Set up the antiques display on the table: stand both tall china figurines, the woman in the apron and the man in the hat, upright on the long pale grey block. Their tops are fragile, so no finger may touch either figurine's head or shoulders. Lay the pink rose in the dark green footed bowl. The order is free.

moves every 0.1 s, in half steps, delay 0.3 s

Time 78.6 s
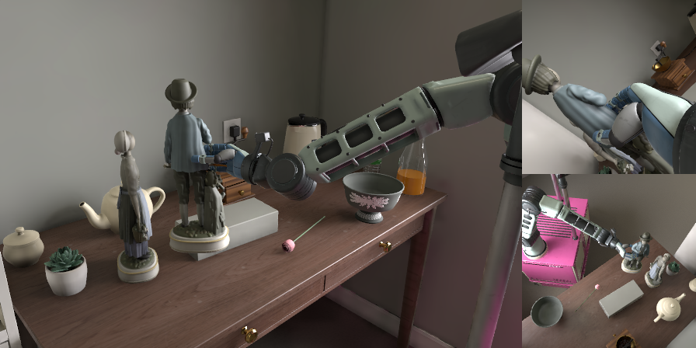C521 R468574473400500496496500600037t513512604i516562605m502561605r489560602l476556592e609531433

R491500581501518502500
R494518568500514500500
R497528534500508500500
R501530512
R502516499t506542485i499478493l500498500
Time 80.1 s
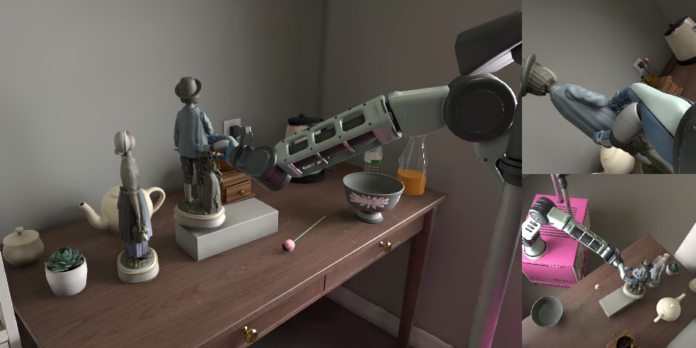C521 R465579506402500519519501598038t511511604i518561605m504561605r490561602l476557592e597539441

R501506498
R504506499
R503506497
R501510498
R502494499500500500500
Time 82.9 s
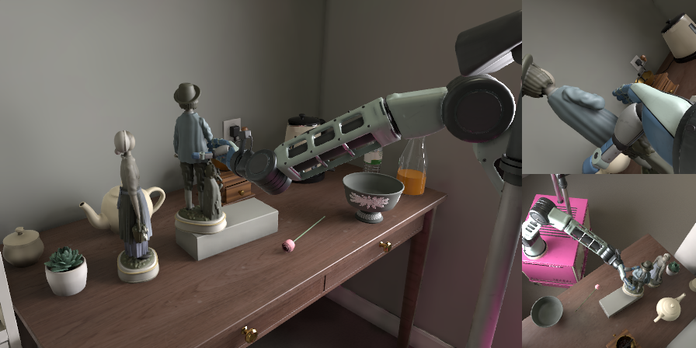C521 R465583505402502519519502598081t512478597i518600598m503600599r489600596l477597579e596540441

R539498491
R559496488
R572496484
R580494480505500496500
R579496476511500489500
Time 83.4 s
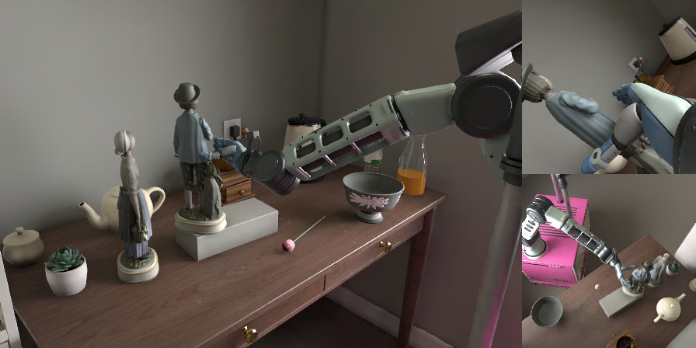C521 R471583504402502519519502598081t513478597i518600598m503601599r489600596l477597579e599538440

R551496476521500478500
R522492473533502468500
R501492473538502463500
R492494471539502460500
R491496474539502462500
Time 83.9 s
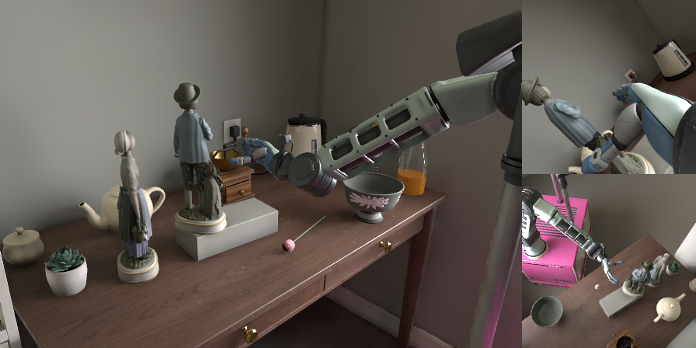C521 R488582499403511520518489598081t513478597i518600598m503601599r489600596l477597579e614529436

R490494472539500462500
R491494474539500462500
R490494472539502462500
R488496472538502463500
R488496472537502461500
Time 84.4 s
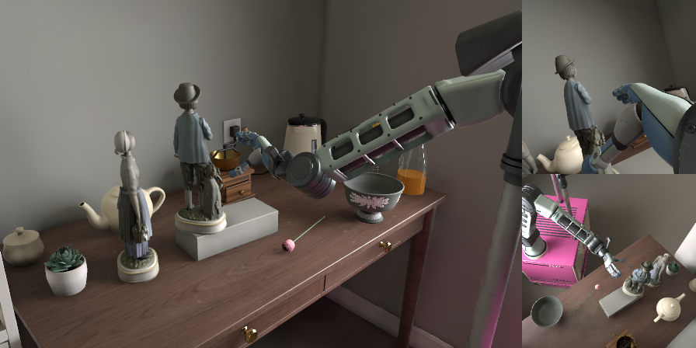C521 R486582492412537530508449586081t513478597i518600598m503601599r489600596l477597579e614529431

R490496472539502460500
R490496472539500462500
R488496472538500463500e490504478
R488498470539502460500
R488500470539502462500
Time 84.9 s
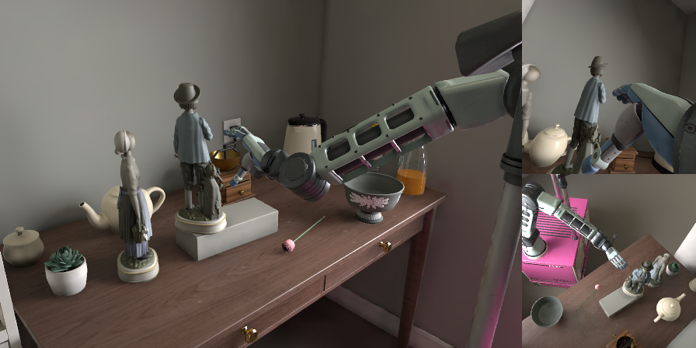C521 R484582485430553548484423562081t513478597i518600598m503601599r489600596l477597579e612529426

R486500473539500462500
R483502469539500462500
R483504469538500465500
R479508468539498462500
R476510467541498462500
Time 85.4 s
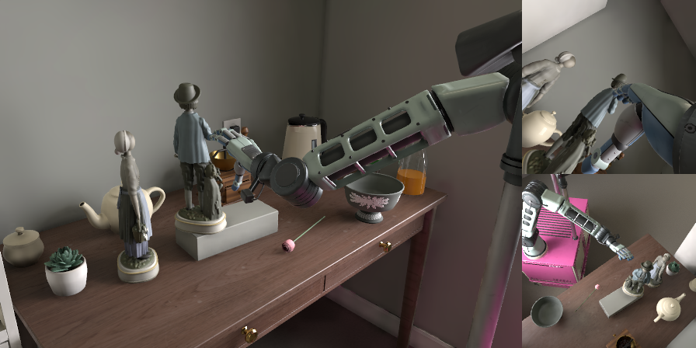C521 R480582479450553568454417532081t513478597i518600598m503601599r489600596l477597579e609530421

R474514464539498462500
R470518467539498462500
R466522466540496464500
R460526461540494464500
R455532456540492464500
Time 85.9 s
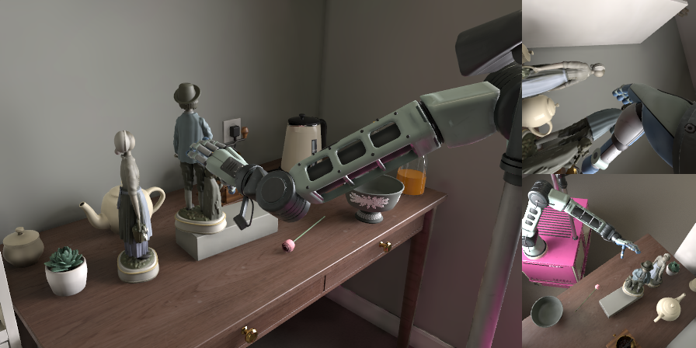C521 R474585470466540585426433502081t513478597i518600598m503601599r489600596l477597579e603533417

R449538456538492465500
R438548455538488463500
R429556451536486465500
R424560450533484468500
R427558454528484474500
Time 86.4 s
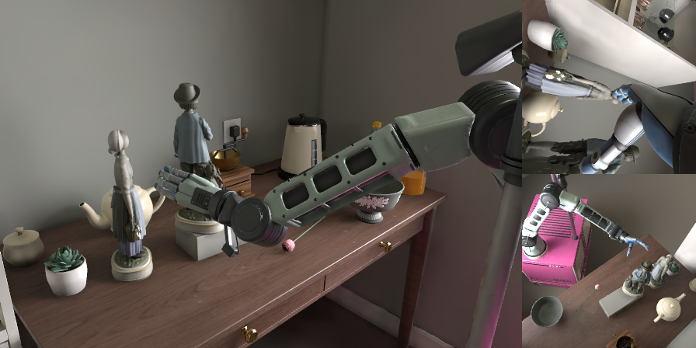C521 R461594460470517594409466477081t513478597i518600598m503601599r489600596l477597579e592540411

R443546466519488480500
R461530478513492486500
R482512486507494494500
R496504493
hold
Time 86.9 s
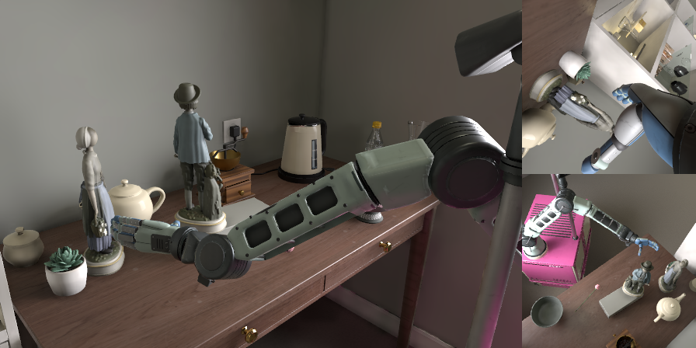C521 R442608449461502592408498461081t513478597i518600598m503601599r489600596l477597579e577553405

hold
R488496508500502500500t500504502i500496502m500496502r500497502l500498502
R469496515t500508504i500495502m500497501
R450498522500504500500t500501501i500497502m500497502r500497502
R441498526500504500500t500505502i500498501m500499500
R435498528500504500500t500518505i500491503m500495501
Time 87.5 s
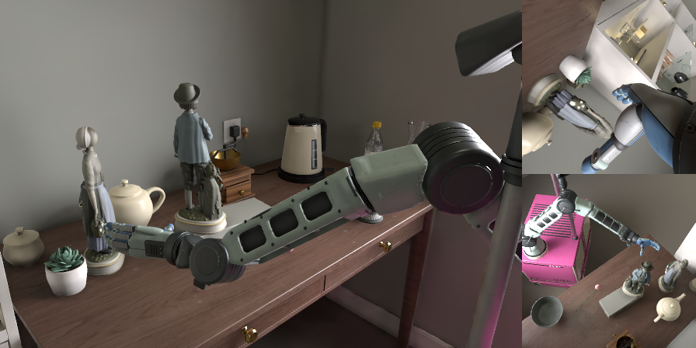C521 R439609448460501592408500460081t513479597i518599598m503600599r489600596l477596579e574556405

R432496531501504502500t500501500i500499500m501500500
R432498533502504501500t500510502i500494502m500496501
R437498536502504499500t500490497i500505499m500502501
R451496542500502500500t500492497
R465496547501502502500
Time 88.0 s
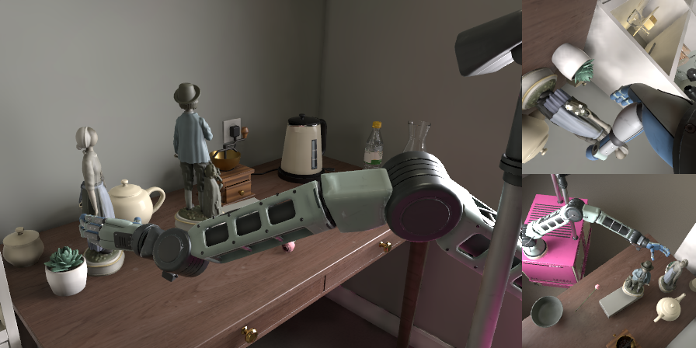C521 R423610456464501593407500464081t513493603i517591601m503595601r489597598l477595581e562571408

R474496551
R479498551
R481496553
R483496550
R487498543
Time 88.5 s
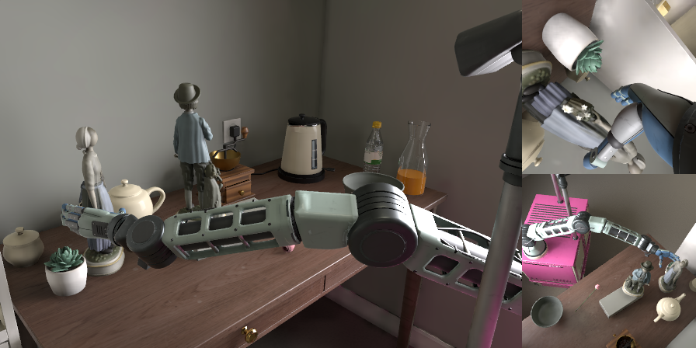C521 R410610468467501594406500467081t513483599i518596601m503597602r489597598l477595581e552587417

R491498534
R495496518
hold
R502496499
hold
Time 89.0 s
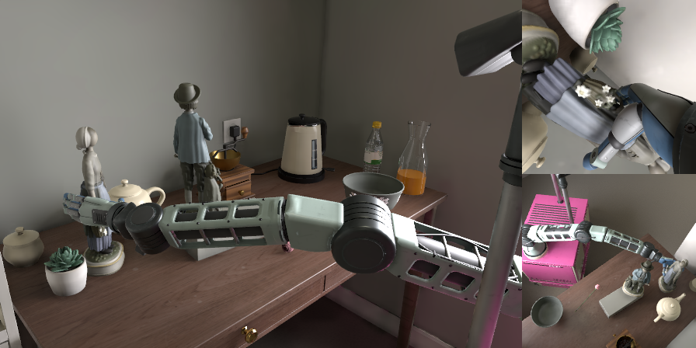C521 R406610481467501594406500467081t513483599i518596601m503597602r489597598l477595581e549597427

Rt500503503i500495503m500495503r500496502l500492506
Rt500504503i500494503m500494503r500495503l500491506
Ri500493504m500494503r500495503
Rt500508503i500494502m500494501r500495502l500497502
Rm500494501r500495501
Ri500495501m500495500r500495501
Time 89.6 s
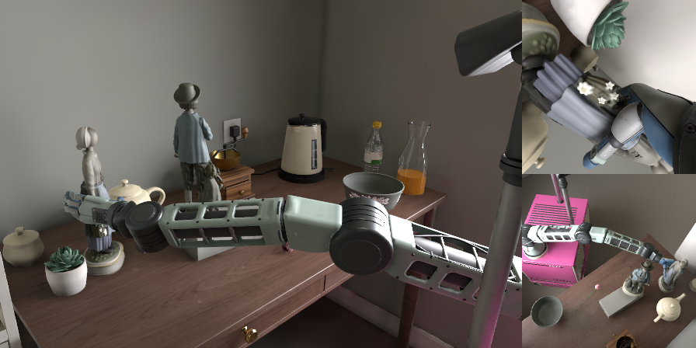C521 R405610482466500594406500466081t513484601i517592603m503593604r489594600l477589585e548598428

Rt500503501i500502499m500495500r500494500l500497502
Rt500503501m500495500r500495500
Rt500506500m500495500r500495500l500497502
Rt500505500m500495500r500495500l500497501
Rt500504500m500495500r500495500l500496502
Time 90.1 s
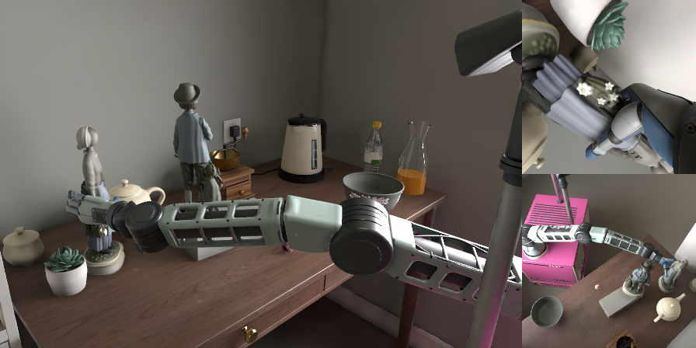C521 R405610482466500594406500466079t513492604i517583606m503585605r490586602l477585587e548598428

Rt500504500m500495500r500495500l500495502
Rt500505500m500495500r500495500l500494502
Rm500495500r500495500l500496501
Rt500504500m500495500r500495500l500494500
Rt500504500m500495500r500495500
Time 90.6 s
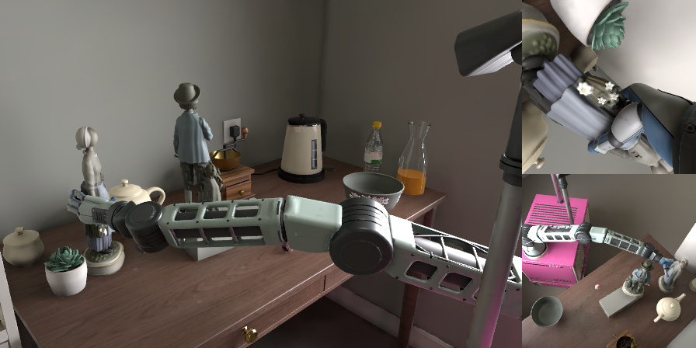C521 R405610482466500594406500466069t513499605i517584606m504577605r490578602l477578591e548598428

Rt500504500m500501500r500495500l500495500
Rt500514499i500495501m500497499r500503500l500506500
Rt502530496i500486503m500492499
Rt503542490i500479503m500488498r500502500l501504500
Rm500488498r500497500l500498501
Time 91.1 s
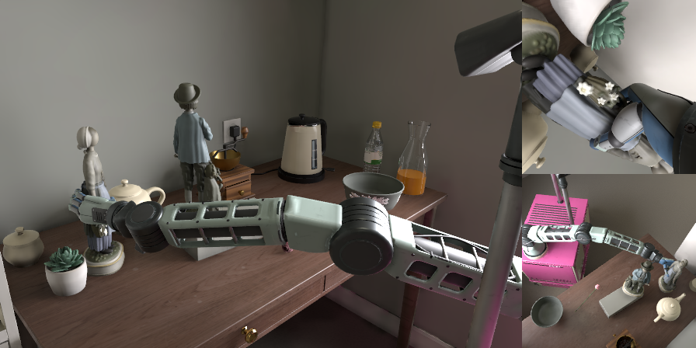C521 R405610482466500594406500466062t513504605i517584606m504572605r490571602l477570591e548598428

Rt504541488i499479501m500486497r500494500
Ri499479501r500494500l500498501
Ri499479501m500486497
Ri499479501r500498500
R504494499i500480501r500501500
R507476496
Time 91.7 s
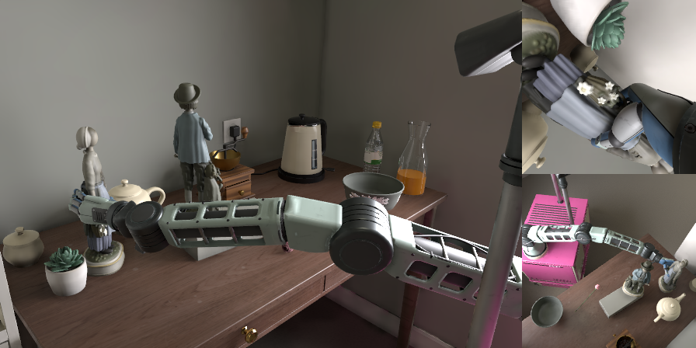C521 R405610482466501594406500466057t512507605i517581607m503571605r489571602l477574592e548598428

R516454491i500480501m501488498r500499500
R535434482500498500500i499480501r500496500
R555430473
R577440464500498500500t500542488i499480501r500501500
R593458460500496500500i499480501r500503500
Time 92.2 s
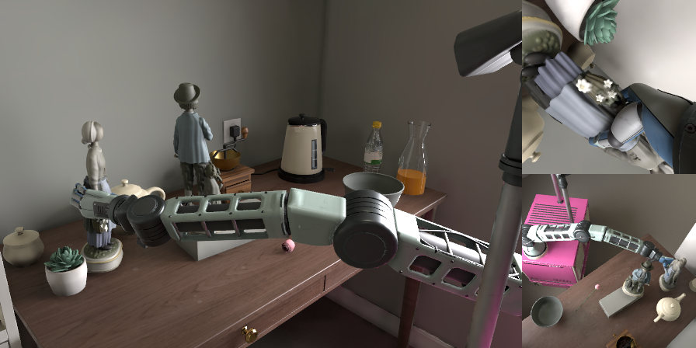C521 R407604481466501594406500466056t516506605i518581607m504570605r489571602l477574592e550594427

R601464458
R601466458500498500500t499543488i499481501r500498500
R599468459500496500500i499481501r500494499
R600468462i499481501r500496500
R601470468500498500500i499481501r500503500
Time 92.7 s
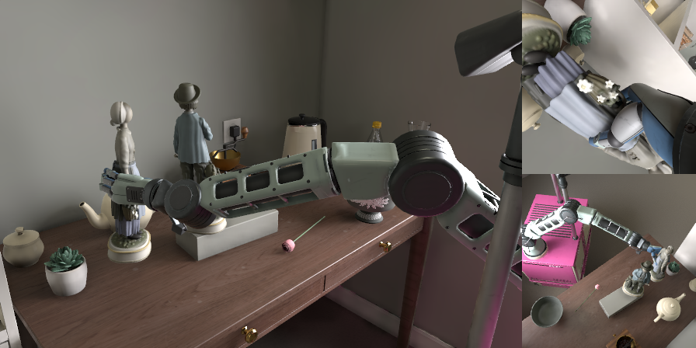C521 R430592471463500593407500463056t516506605i518581607m504570605r489572602l477574592e568562416

R603472476500498500500
R605476484498498501500t498542488i499481501r501501500
R608478491i499481501r501494500
R609482504500500500500
R609486514i499481501r500498500
